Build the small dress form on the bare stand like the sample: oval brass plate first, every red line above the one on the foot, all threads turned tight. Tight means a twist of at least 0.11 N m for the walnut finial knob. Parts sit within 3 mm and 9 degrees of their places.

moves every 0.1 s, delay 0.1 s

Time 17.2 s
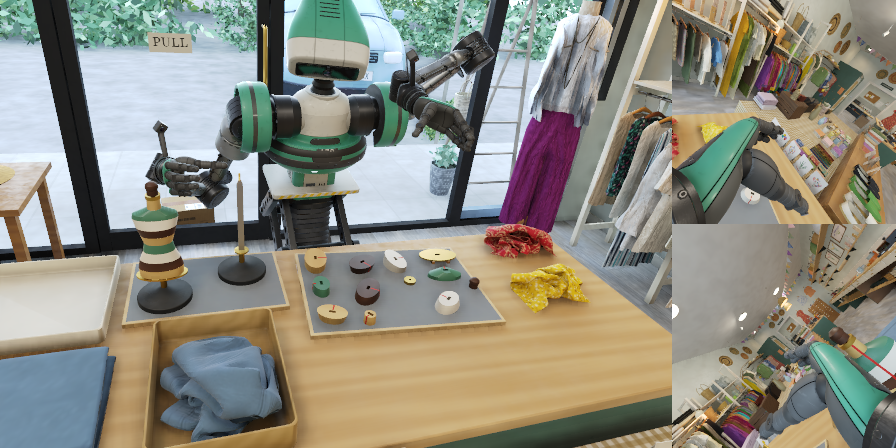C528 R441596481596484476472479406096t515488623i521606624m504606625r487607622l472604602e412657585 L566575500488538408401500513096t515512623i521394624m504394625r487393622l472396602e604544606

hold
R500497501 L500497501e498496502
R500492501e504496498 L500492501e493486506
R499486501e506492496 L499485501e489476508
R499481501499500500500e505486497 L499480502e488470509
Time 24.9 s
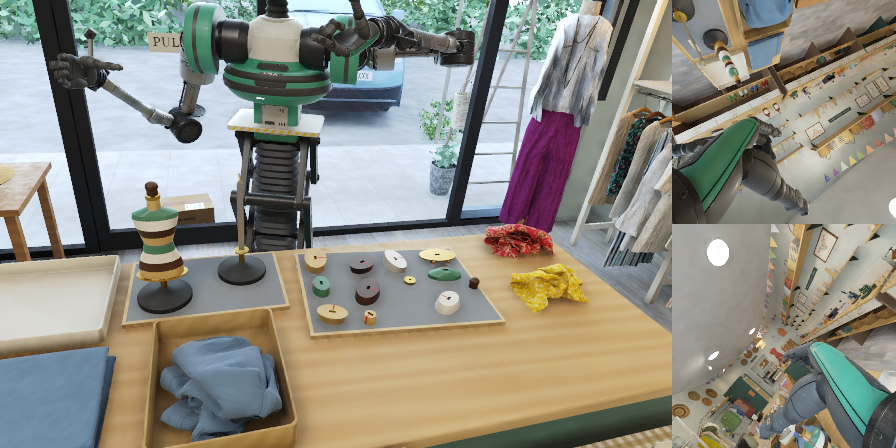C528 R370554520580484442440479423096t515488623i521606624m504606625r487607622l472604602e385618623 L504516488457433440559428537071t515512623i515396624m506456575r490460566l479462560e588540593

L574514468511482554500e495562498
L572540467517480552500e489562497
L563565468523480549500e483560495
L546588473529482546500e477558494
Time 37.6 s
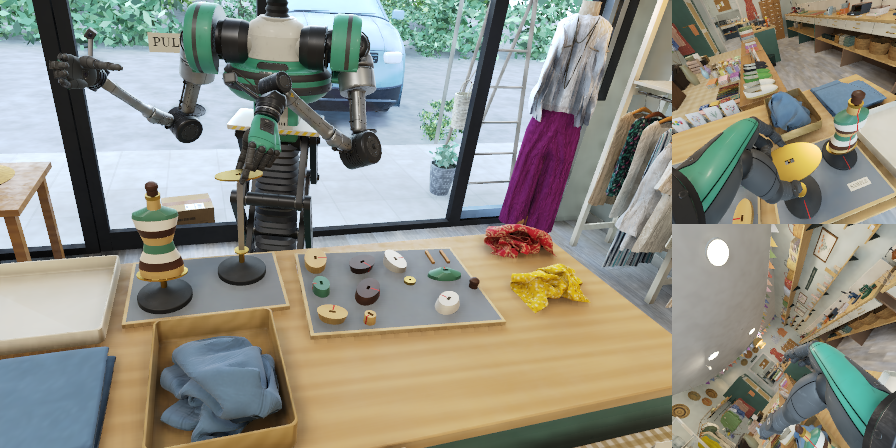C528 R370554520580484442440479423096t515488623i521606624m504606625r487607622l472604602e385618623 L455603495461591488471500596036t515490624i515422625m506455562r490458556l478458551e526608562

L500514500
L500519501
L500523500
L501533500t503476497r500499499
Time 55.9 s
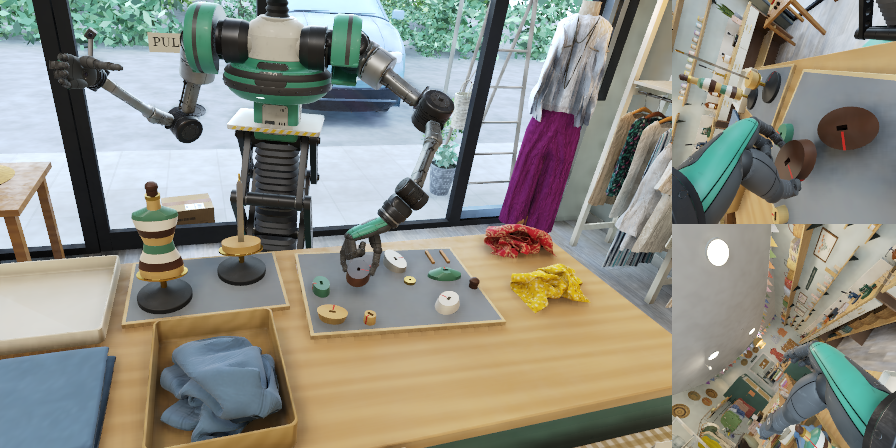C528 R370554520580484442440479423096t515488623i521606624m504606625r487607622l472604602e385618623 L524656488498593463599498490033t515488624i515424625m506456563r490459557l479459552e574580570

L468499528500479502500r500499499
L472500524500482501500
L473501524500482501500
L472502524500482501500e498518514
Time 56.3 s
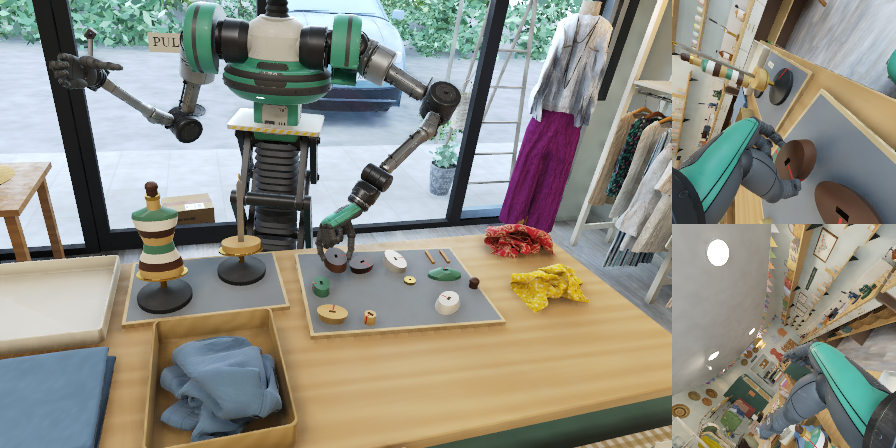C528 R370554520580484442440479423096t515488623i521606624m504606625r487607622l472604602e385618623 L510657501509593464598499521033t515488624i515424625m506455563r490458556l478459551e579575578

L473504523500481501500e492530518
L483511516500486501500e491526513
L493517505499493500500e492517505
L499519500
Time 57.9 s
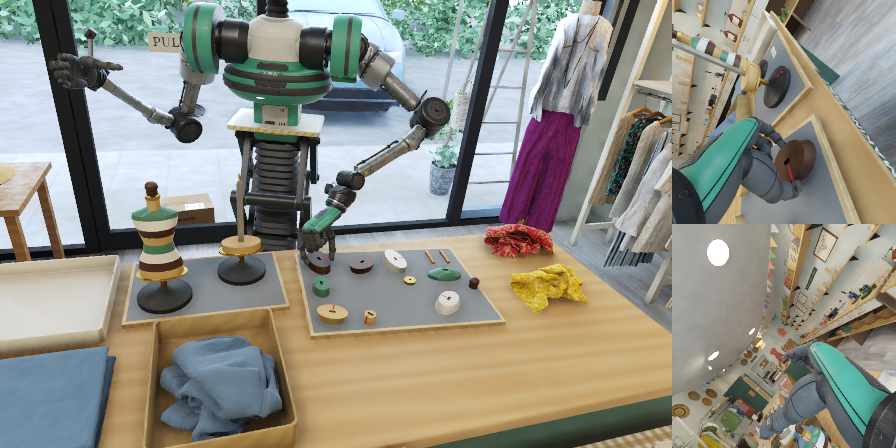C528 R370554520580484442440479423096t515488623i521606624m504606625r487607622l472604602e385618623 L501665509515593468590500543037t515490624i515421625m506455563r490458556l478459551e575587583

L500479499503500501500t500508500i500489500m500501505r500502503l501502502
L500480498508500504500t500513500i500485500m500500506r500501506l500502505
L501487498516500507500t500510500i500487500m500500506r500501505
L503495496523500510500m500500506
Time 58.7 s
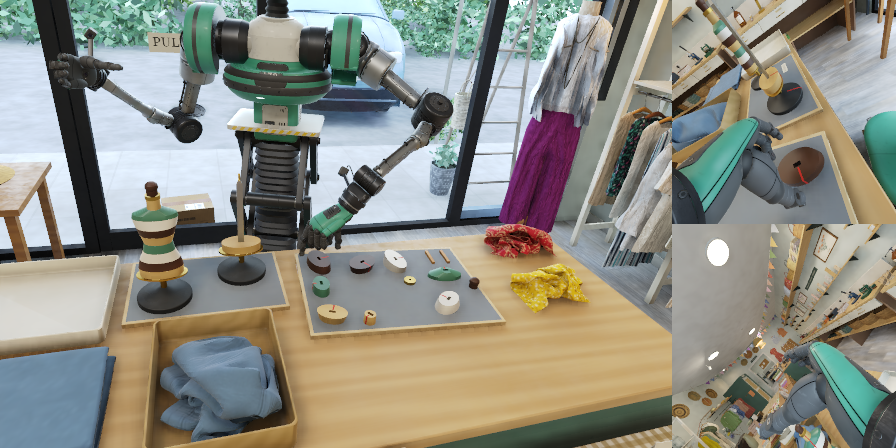C528 R370554520580484442440479423096t515488623i521606624m504606625r487607622l472604602e385618623 L502657508494599515590499543059t515504624i515403625m506457574r490460563l478461557e574582574

L500499498516500508500r500500502l500500502
L500500499511500506500r500500502l500500502
L500500499506500503500l500500501
hold
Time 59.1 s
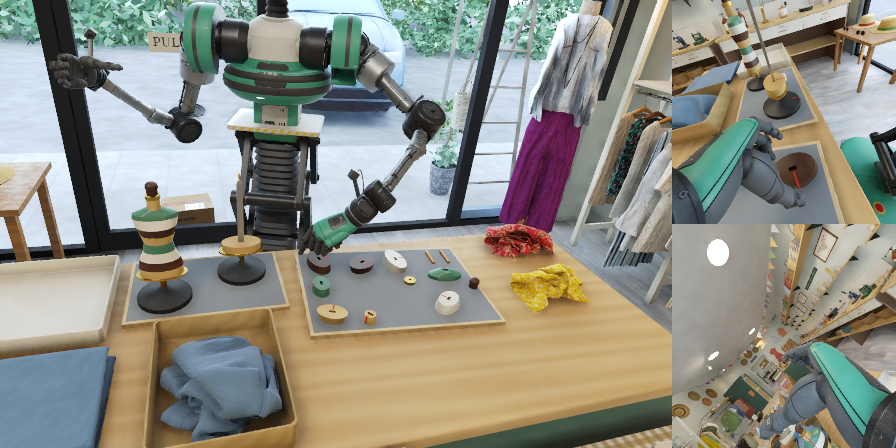C528 R370554520580484442440479423096t515488623i521606624m504606625r487607622l472604602e385618623 L502656507483592536591500542059t515504624i515403625m506457574r490460566l478461560e568586569

hold
L501509501t500499500i500502500
L501518501500501500500t500493500i500507500
L501521501t500488500i500512500
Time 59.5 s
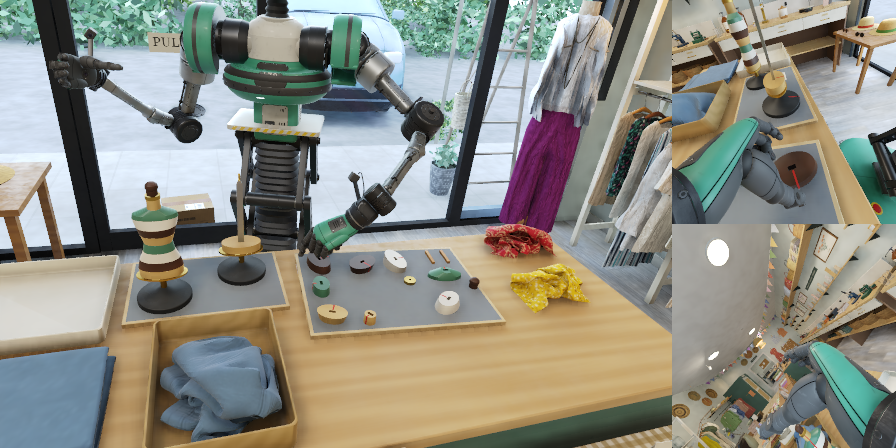C528 R370554520580484442440479423096t515488623i521606624m504606625r487607622l472604602e385618623 L502659508483591537591500542057t515503624i515404625m506457574r490460566l479461560e567587568

L501518501500501500500t500488500i500512500
L501511501t500489500i500512500
Lt500489500i500512500
Lt500490500i500512500
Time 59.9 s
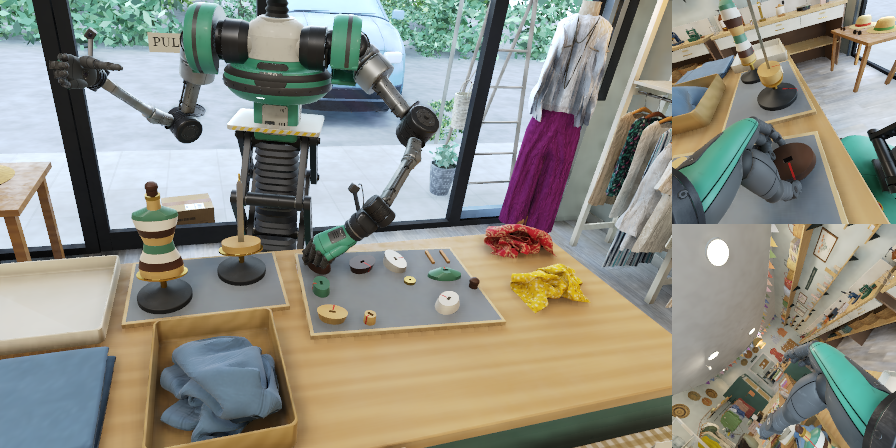C528 R370554520580484442440479423096t515488623i521606624m504606625r487607622l472604602e385618623 L502665508483591537591500541036t515489625i515419625m506457574r490460566l479461560e564590568

Lt501500500i500502500
Lt501493499i501508499m500500498r500500499l500500499
Lt501486498i502514497m500500497r500500497l501500497
Lt501483498i502516497m500500497
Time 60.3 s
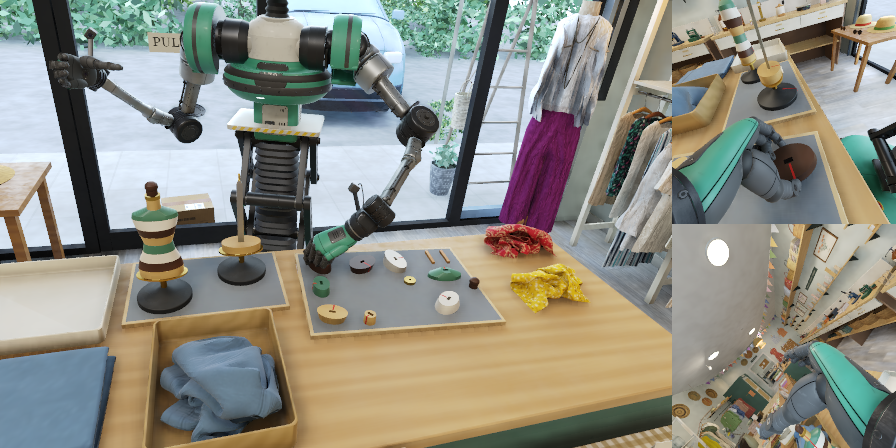C528 R370554520580484442440479423096t515488623i521606624m504606625r487607622l472604602e385618623 L502665508483591537591500541034t515488624i515422626m506456573r490460565l478461559e564590568

Lt501480497i502518497m500500497r500500497l501499497
Lm500500497r500500497l501500498
Lm500500497l500500498
L500498500m500500497r500500497l500500498
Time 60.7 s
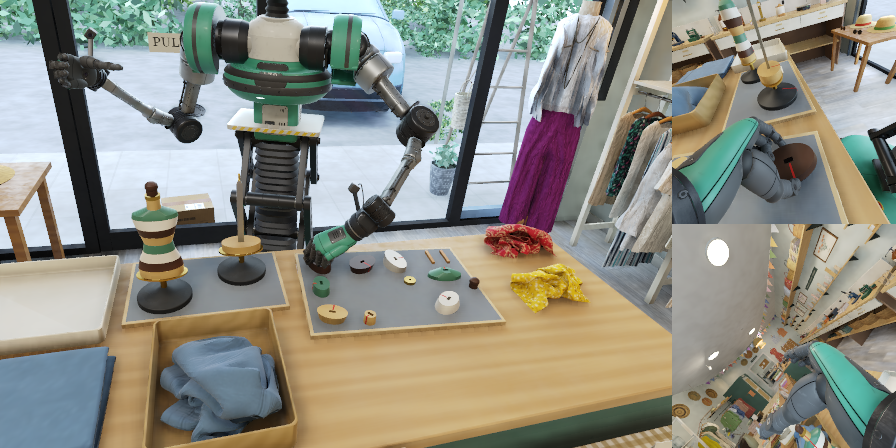C528 R370554520580484442440479423096t515488623i521606624m504606625r487607622l472604602e385618623 L502665508483591537591500541032t515487624i516422625m506456569r491460561l479460555e564590568

L500491500
L500483499500499500500t501482498m500500497r499500497l500499498
L500475496500494500500
L500469492500488500500
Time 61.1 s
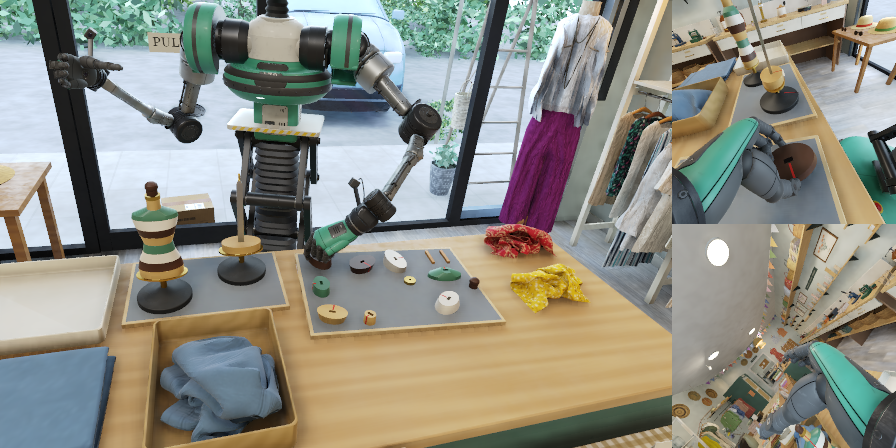C528 R370554520580484442440479423096t515488623i521606624m504606625r487607622l472604602e385618623 L502660507483591537591500543032t515487624i516422625m506456565r490460558l479460553e566589568

L499461484500481500500m500499498r500499499l500499498
L498454477500475501500
L495451476501471501500
L491450478501468500500r500499499
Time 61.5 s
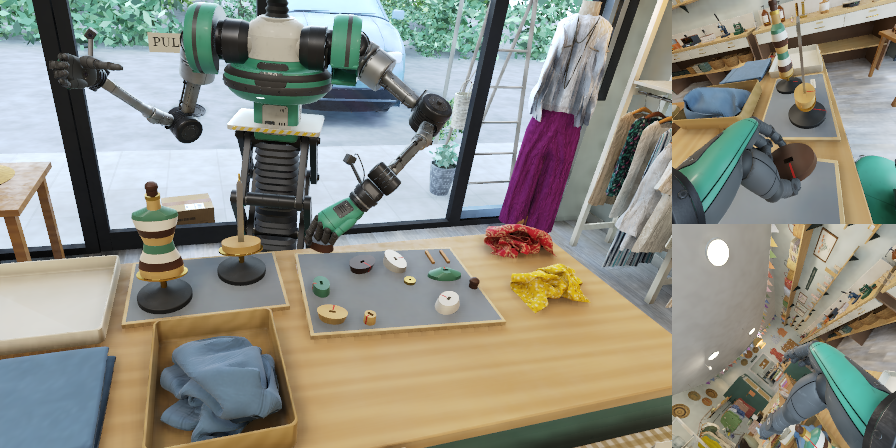C528 R370554520580484442440479423096t515488623i521606624m504606625r487607622l472604602e385618623 L501643500472591529573500568033t515487624i516423625m506455563r490459557l478459551e573582571

L487450485500467500500
L483450492500467501500
L478451500501468501500r500498499
L475453506501468500500e496501494
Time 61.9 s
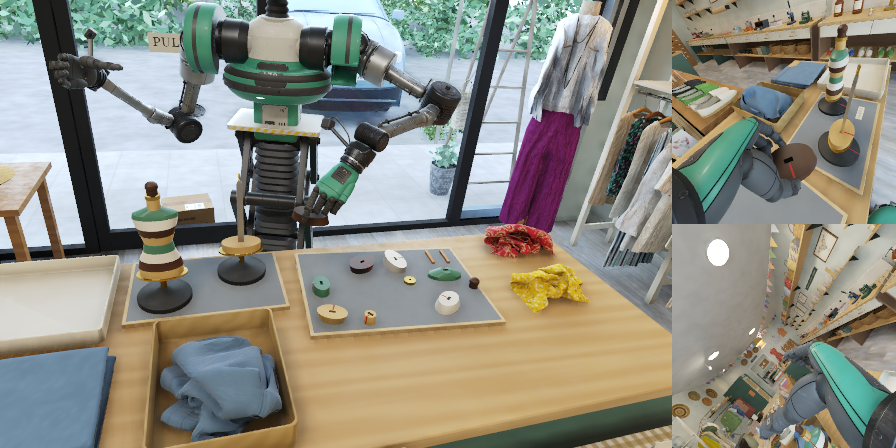C528 R370554520580484442440479423096t515488623i521606624m504606625r487607622l472604602e385618623 L495622493462591514533500594033t515487624i516423625m506455563r490458556l478459551e578573573

L470455512500467500500
L466457516500468501500
L465464516500474501500
L467474513501480500500
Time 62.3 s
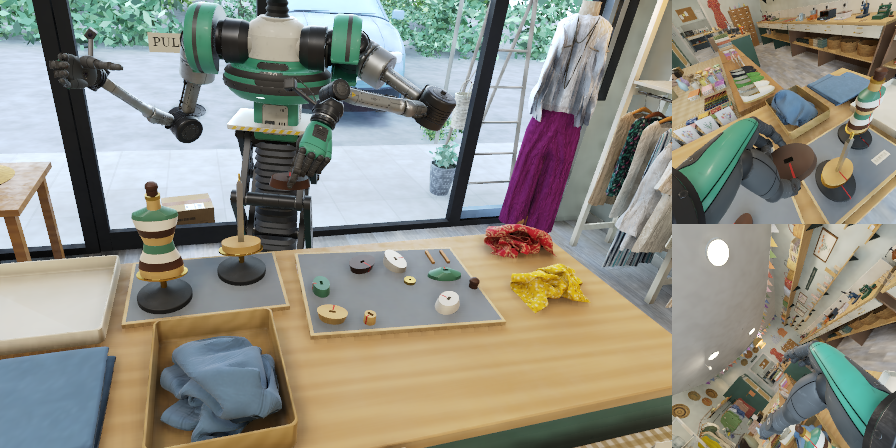C528 R370554520580484442440479423096t515488623i521606624m504606625r487607622l472604602e385618623 L481602498459591495487500599033t515487624i516423625m506455563r490457556l478459551e573576567

L474485507501488500500
L482493502501495500500
L491497500
hold
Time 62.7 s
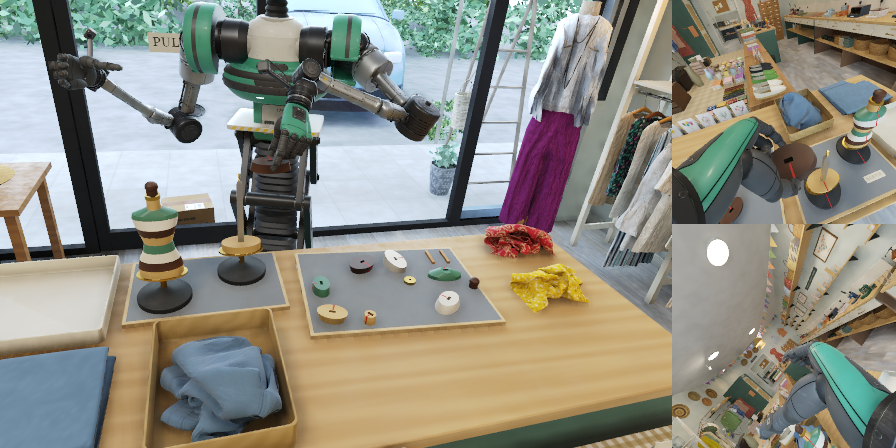C528 R370554520580484442440479423096t515488623i521606624m504606625r487607622l472604602e385618623 L471596500460591489472500596033t515487624i516423625m506455563r490457556l478459551e561581556

hold
hold
L492500498
L484501495
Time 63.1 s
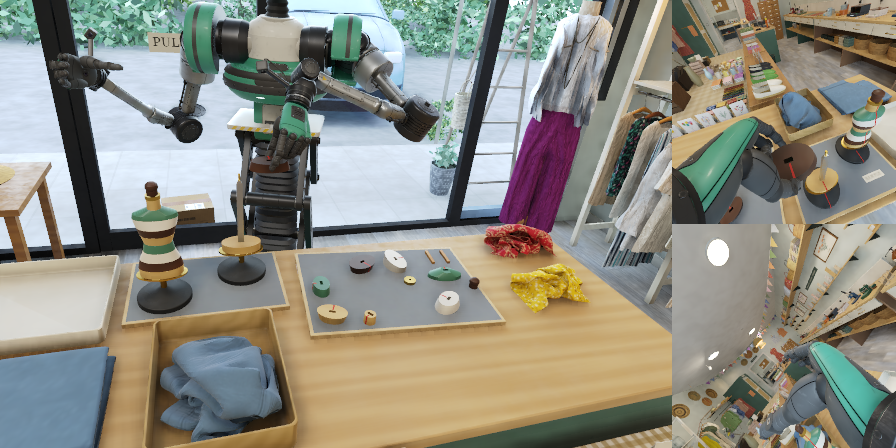C528 R370554520580484442440479423096t515488623i521606624m504606625r487607622l472604602e385618623 L471596500461591489473500596033t515487624i516423625m506455563r490457556l478459551e560581555

L475501493500499500500
L470500492
L471500492
L476501493e479499488
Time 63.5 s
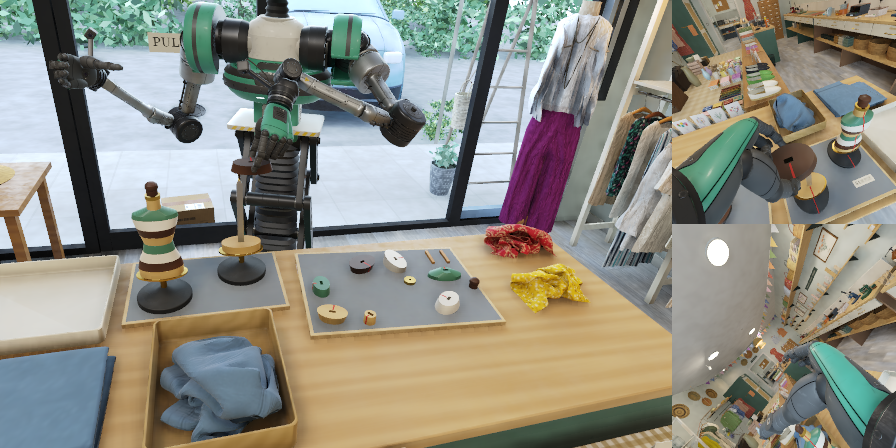C528 R370554520580484442440479423096t515488623i521606624m504606625r487607622l472604602e385618623 L460597497461591489472499596033t515487624i516423625m506455563r490457556l478459551e551583549

L486504496
L495506499
L499507500
L500506500
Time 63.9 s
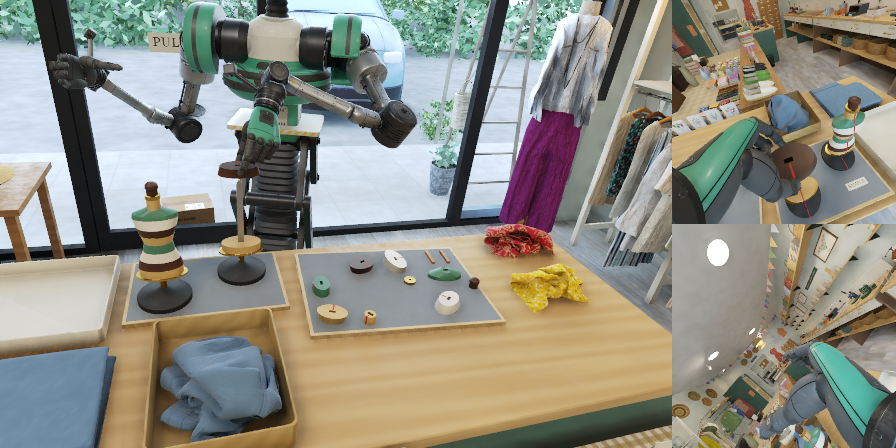C528 R370554520580484442440479423096t515488623i521606624m504606625r487607622l472604602e385618623 L455599495461591489472500596033t515487624i516423625m506455563r490457556l478459551e544583546

hold
Lt502481497i501518497
hold
hold
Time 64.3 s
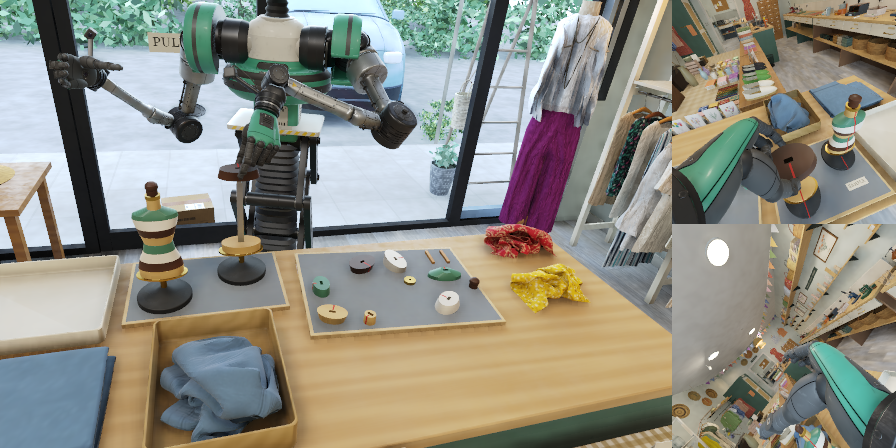C528 R370554520580484442440479423096t515488623i521606624m504606625r487607622l472604602e385618623 L455600495461591489472500596033t515487624i515423625m506455563r490457556l478459551e545584547

L501506500
L501513500
L500518500
L500520500
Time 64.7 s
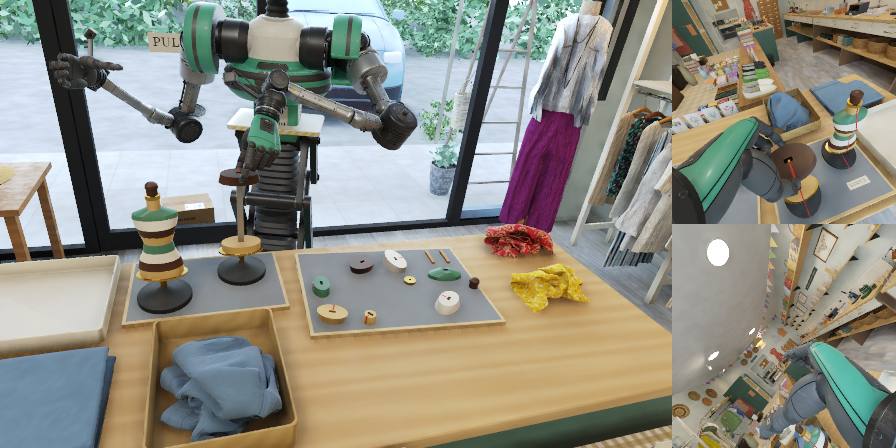C528 R370554520580484442440479423096t515488623i521606624m504606625r487607622l472604602e385618623 L455604495461591489472500596033t515487624i515422625m506455563r490457556l478459551e545585547

L500528500
L500536500e504510509
L501544500e504511510
L501549500e502513512
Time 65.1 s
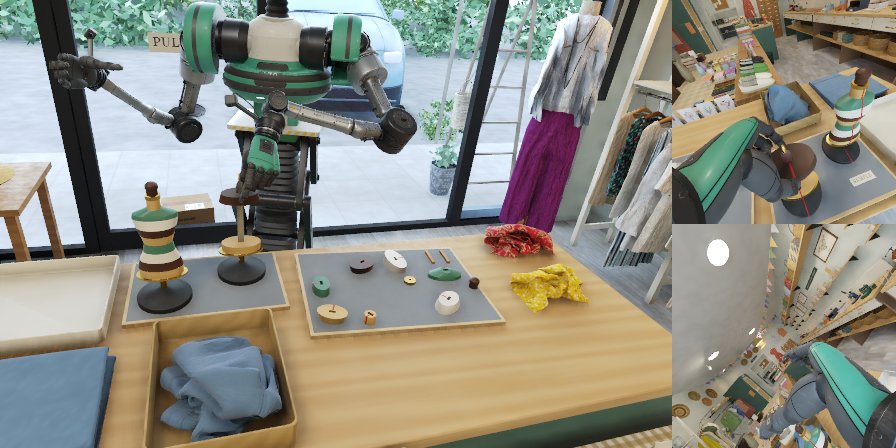C528 R370554520580484442440479423096t515488623i521606624m504606625r487607622l472604602e385618623 L455617495461591489472500596033t515487624i515422625m506455563r490457556l478459551e546589551

L500549500e500514512
L500543499e498512510
L500534500e498510508
L501524500e498507505
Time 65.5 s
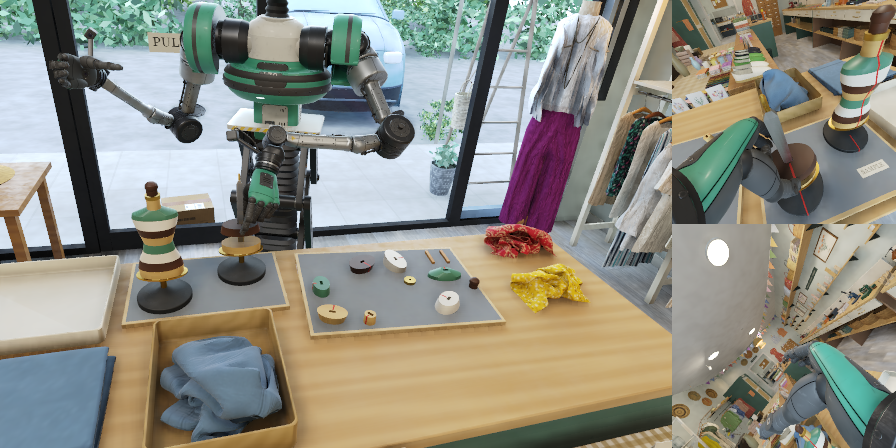C528 R370554520580484442440479423096t515488623i521606624m504606625r487607622l472604602e385618623 L455637495461591489472499596033t515487624i515423625m506455563r490457556l478459551e547594556

L501516500e498504503
L500510500t500482498
hold
hold
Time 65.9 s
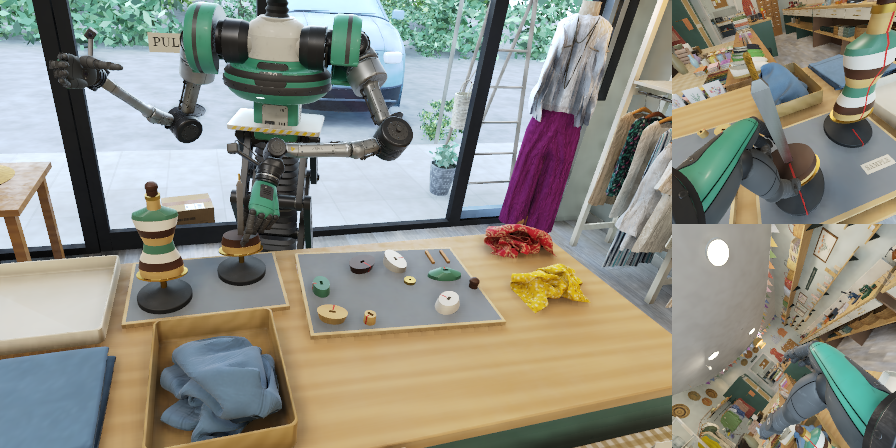C528 R370554520580484442440479423096t515488623i521606624m504606625r487607622l472604602e385618623 L455643495460591489472500596033t515487624i515423625m506455563r490457556l478459551e546596557

L500503500
hold
L500500500500500500500
hold
hold
hold
L500500500
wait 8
L500502500500500501500t500489499i501510499
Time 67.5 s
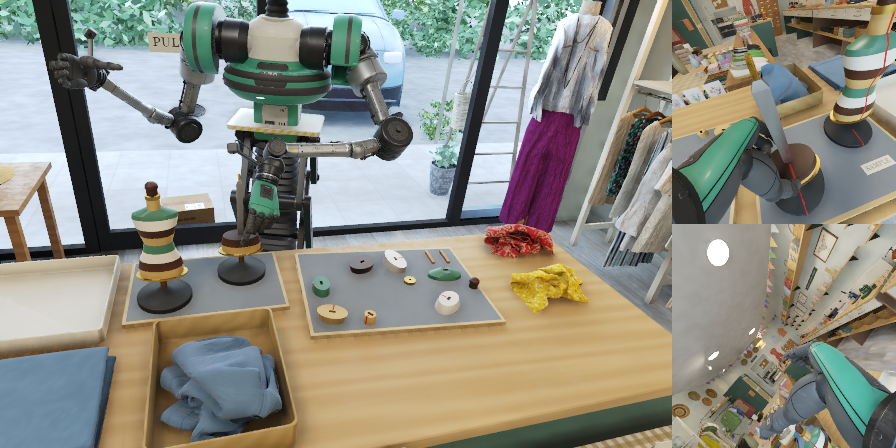C528 R370554520580484442440479423096t515488623i521606624m504606625r487607622l472604602e385618623 L455643495460591488472500596033t515487625i515423625m506455563r490457556l478459551e546597557

L502502500t500499500i500501500
L509498502500500501500t500501500i500499500
L516493504t500501500i500498500
L521487506t500502500i500498500
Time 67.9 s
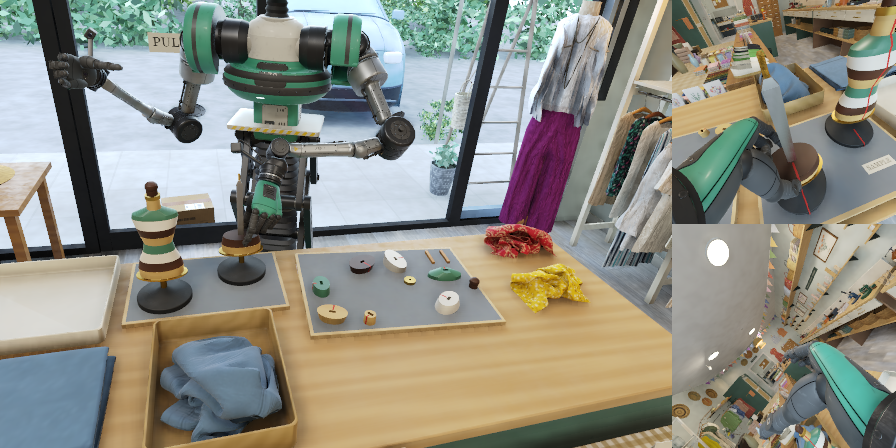C528 R370554520580484442440479423096t515488623i521606624m504606625r487607622l472604602e385618623 L457643496459591488472500596035t515489625i515422626m506455563r490457556l478459551e548596558

L526484506500499500500t500504500i500495500m500500502r500501501l500501501
L532485501500496500500t500508500i500490500m500501506r500501502l501503503
L539489493500494500500t500510500i500488500m500502507r500502506l500502505e526484509
L549494483500492500500t500507500m500501507r500501504e528481511
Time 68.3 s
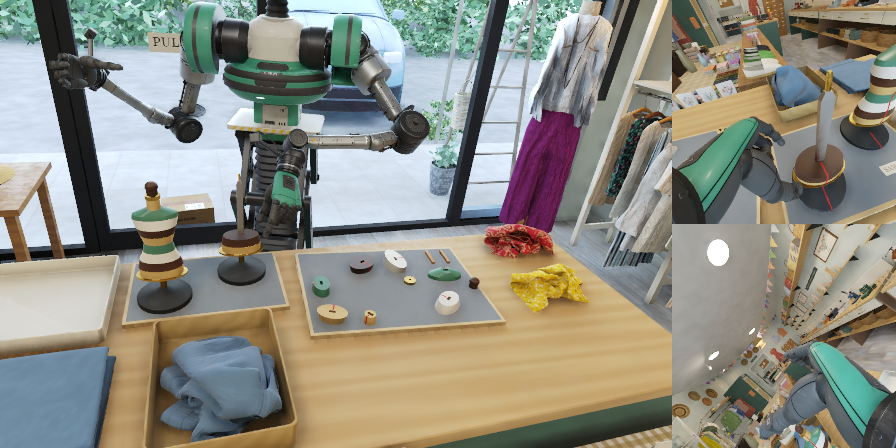C528 R370554520580484442440479423096t515488623i521606624m504606625r487607622l472604602e385618623 L469636497460590486468500595044t515494625i515414626m506456567r490458557l479461553e557593562

L556497475500491501500m500500505r500501507l500500502e528480513
L560501473500490501500r500501505l500499503e525481514
L562503473500490500500m500499502r500501503
L563505475500490500500r500500502
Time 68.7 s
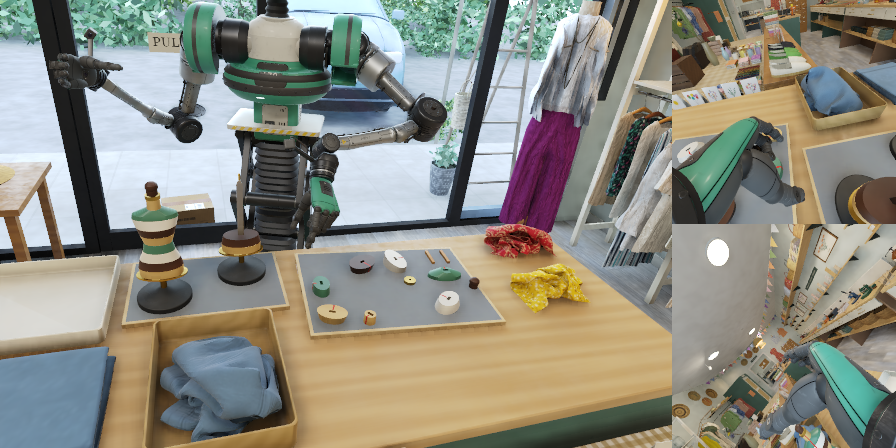C528 R370554520580484442440479423096t515488623i521606624m504606625r487607622l472604602e385618623 L494636487461590481455499589052t515500625i515408626m506457573r490460565l478461557e569584568

L563506477499490500500m500500501l501501502
L563507478499489500500
L564508481500489500500e512486509
L564510484500489500500e511486509
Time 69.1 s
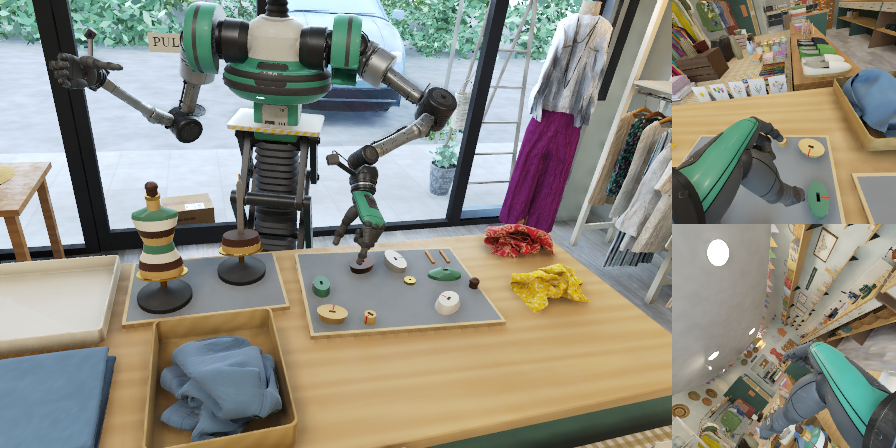C528 R370554520580484442440479423096t515488623i521606624m504606625r487607622l472604602e385618623 L522639477464590475442500581053t515500625i515408626m506456574r490459566l479461559e576578574

L565511487499489500500
L565512491499489500500
L565514495500489500500
L564516498500488500500
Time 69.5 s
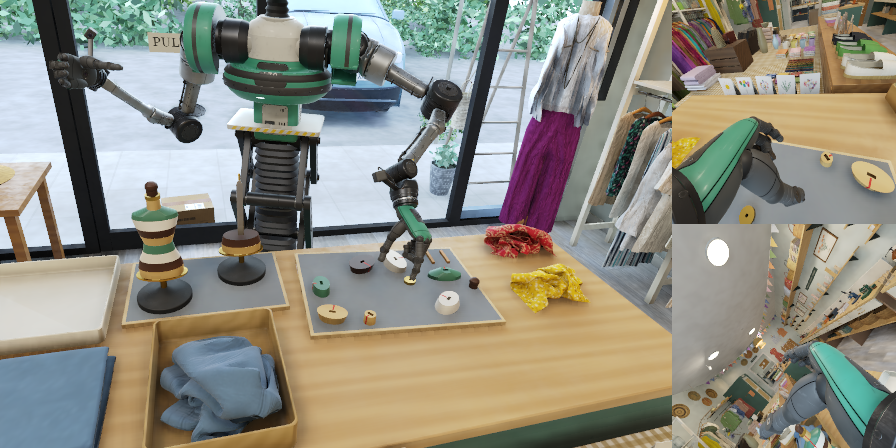C528 R370554520580484442440479423096t515488623i521606624m504606625r487607622l472604602e385618623 L550644472468590469430500571053t515500625i515408626m506456574r490459566l479461559e580574578

L561518502499488500500
L552519505499490500500
L542518506500492500500
L529516504500494500500
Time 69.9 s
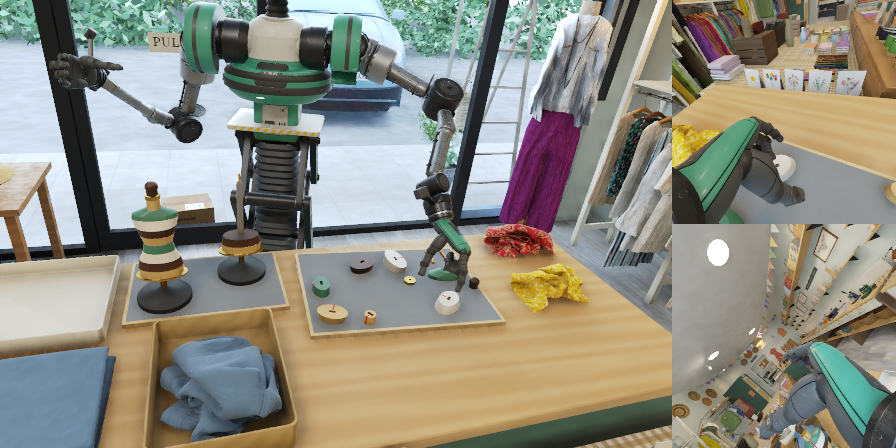C528 R370554520580484442440479423096t515488623i521606624m504606625r487607622l472604602e385618623 L575652473473589464419500559053t515500625i515408626m506456574r490459566l479461559e581573581

L517512501
L507507500
hold
hold
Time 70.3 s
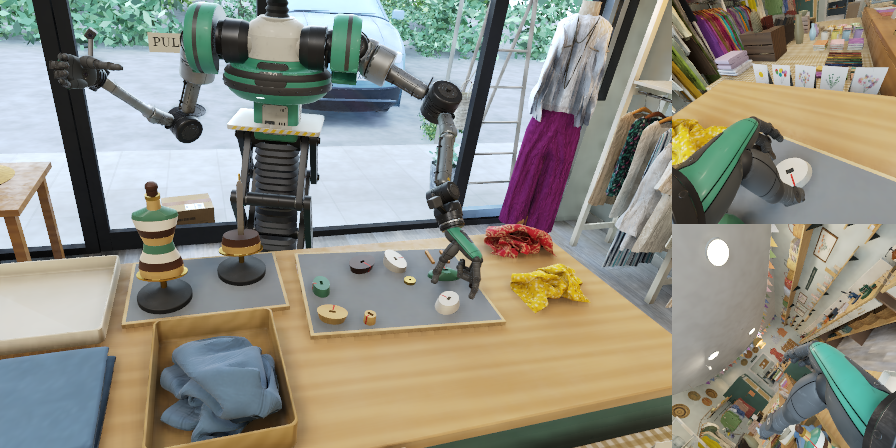C528 R370554520580484442440479423096t515488623i521606624m504606625r487607622l472604602e385618623 L582656474474589463417500556053t515500625i515408626m506456574r490459566l479461559e581575581

hold
L500510502t500496500i500504500e498502497
L500519503t500490500i500510500
L500522502500501500500t500489500i500511500
L500519502t500490500i500511500
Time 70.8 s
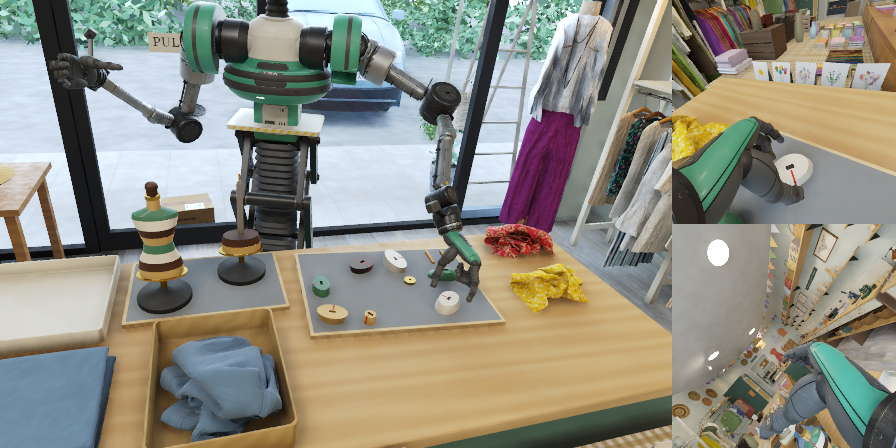C528 R370554520580484442440479423096t515488623i521606624m504606625r487607622l472604602e385618623 L582660474475589463417500556046t515496625i515412626m506456574r490459566l479461559e580576580

L500511502t500491500i500511500
Lt500491500i500512500
Lt500491500i500512500
Lt500499499i501504499
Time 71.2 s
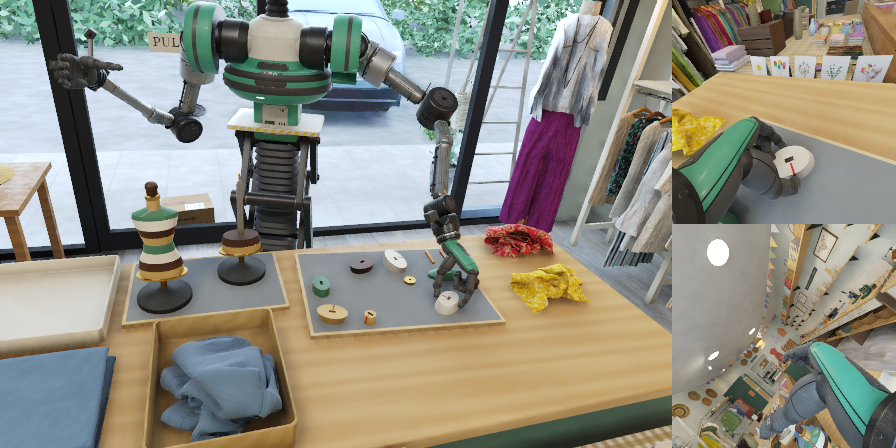C528 R370554520580484442440479423096t515488623i521606624m504606625r487607622l472604602e385618623 L582666475474589463418500557029t515484625i515425626m506457574r490459566l479461559e578579579

L500500500t501492498i502509497m500500498r500500498l500499498
Lt501485497i502515496m500500497r500500497l501500497
Lt502483497i502516496m500500497l501500497
Lt502481497i502517496m500500497r500500497l501500497
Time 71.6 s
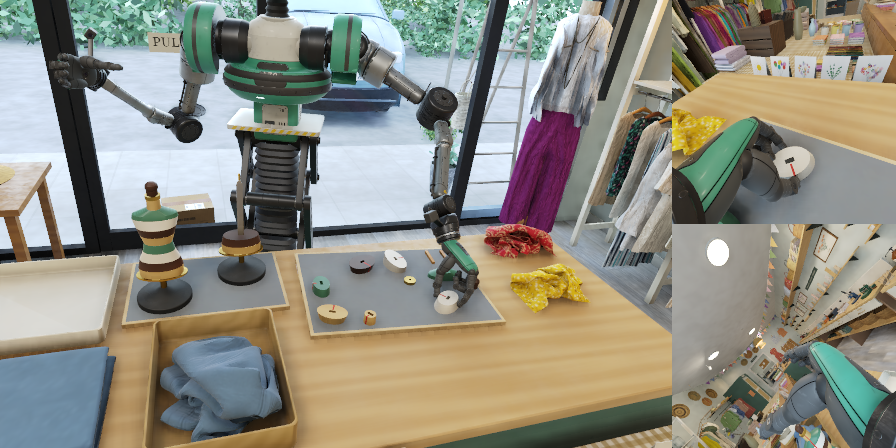C528 R370554520580484442440479423096t515488623i521606624m504606625r487607622l472604602e385618623 L582666475474589463418500557028t515485624i515427625m506457572r490459565l479461558e578579579

Lm500500497r500500497
Lt501482497m500500497l500500498
Lm500500497r499500497l500500498
hold
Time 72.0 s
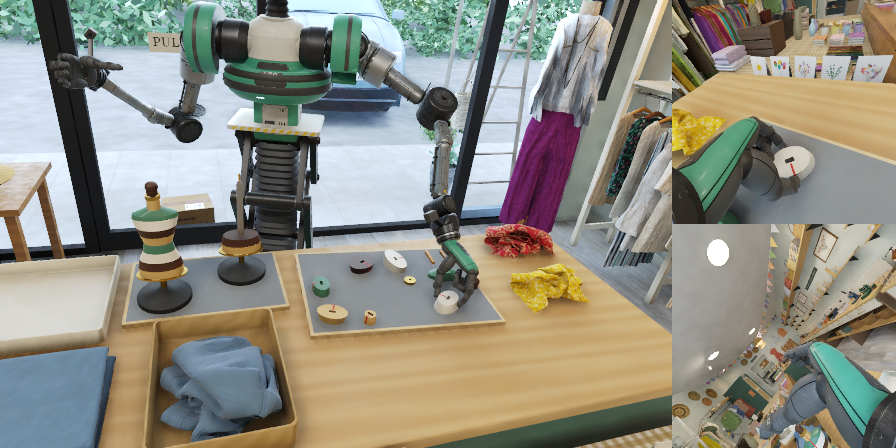C528 R370554520580484442440479423096t515488623i521606624m504606625r487607622l472604602e385618623 L582666475474589463418500557027t515484624i516427625m506456568r490460561l479461554e578579579

L500498500m500500497r500499497l500499498
L500491500
L500482500m500500497r500499498
L495474501500503500500m500499498l500499499
L488469503500506500500
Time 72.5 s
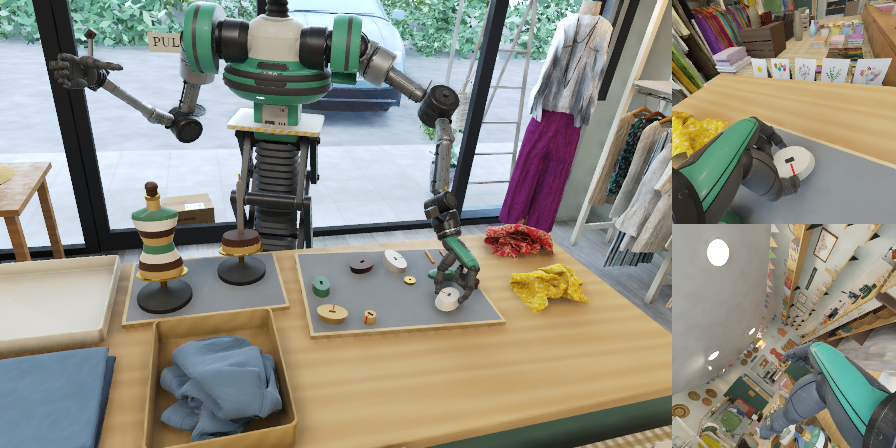C528 R370554520580484442440479423096t515488623i521606624m504606625r487607622l472604602e385618623 L582662475474589463418500557027t515484624i516427625m506456565r490459558l479460552e580577580

L475466506500508500500t502482497m500499499r500499499l500499499
L462463509500510500500
L452463511500511500500
L447464512500511500500r499499499
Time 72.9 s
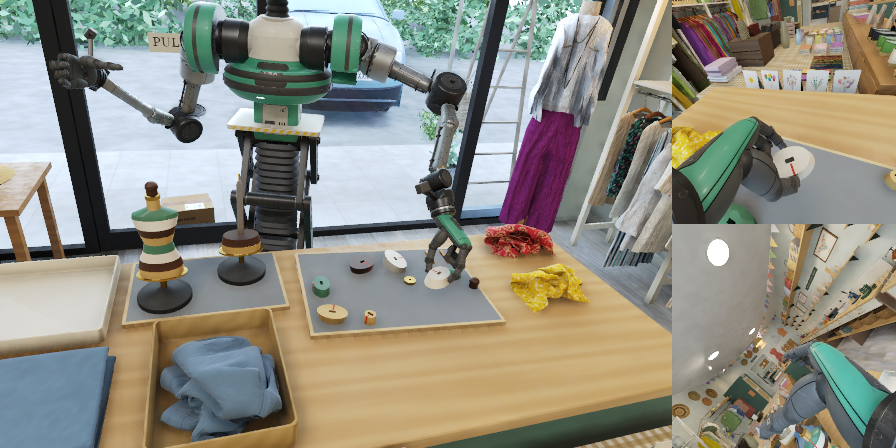C528 R370554520580484442440479423096t515488623i521606624m504606625r487607622l472604602e385618623 L571648477471589466424500565028t515484624i516428625m506455563r490458557l478459551e584568585

L444466513500511500500
L443467513501511500500
L443468513501510500500
L443469513500510501500
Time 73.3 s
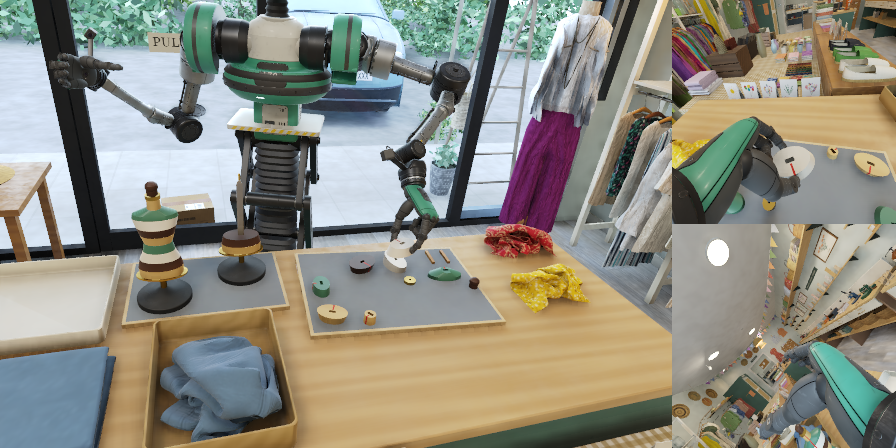C528 R370554520580484442440479423096t515488623i521606624m504606625r487607622l472604602e385618623 L548633483466590471436500576028t515484624i516428625m506455563r490457556l478458551e586563587

L442470513500510501500e497501490
L442470513500510500500
L442470513500510500500
L441471513501510501500
